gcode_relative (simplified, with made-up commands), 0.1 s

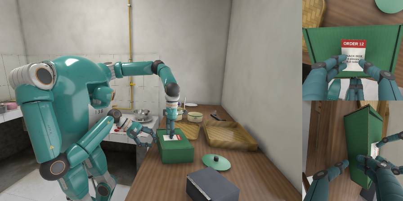R 393 36 54, 73 28 -63, 59 21 78, 18, tips 0 -18 145, 12 17 147, -12 17 147. L 483 80 94, 0 1 -100, 30 -95 -1, 28, tips 0 23 145, 12 -22 146, -12 -21 146. Base. Camera 596 -640 436, -28 93 -22, 96 29 0

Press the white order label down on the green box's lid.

T1 G91 G1 X0.0 Y0.0 Z0.0 A0.0 B0.0 C0.0 S17.5
T2 G91 G1 X-0.4 Y-0.4 Z-2.0 A0.0 B0.0 C0.0 S28.2
